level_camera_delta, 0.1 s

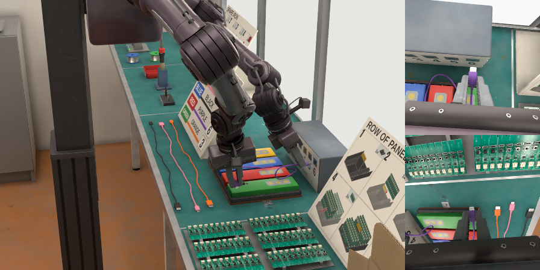R 77 817 1541, 11 95 28, -97 16 -18, 11. L 262 823 1672, 47 88 10, 21 0 -98, 15. Base. Camera 917, 0 41 91, 100 1 0

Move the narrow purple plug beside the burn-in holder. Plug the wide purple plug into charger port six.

R500500500500500500489 L502500501500500500485 B500500500
